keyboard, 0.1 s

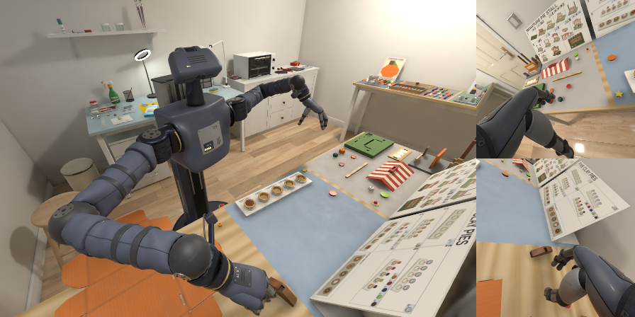R 12 535 203, 0 100 1, 100 0 -4, 44, tips 15 17 125, 24 77 126, 6 76 125, -10 40 66, -21 39 60. L 362 451 929, 0 100 0, -88 0 47, 96, tips 15 12 123, 21 -106 124, 4 -106 125, -13 -107 122, -28 -104 102. Base. Camera 621, -2 57 82, 100 3 0

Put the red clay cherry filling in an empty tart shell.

R> a2 f3 s22 e1 x1
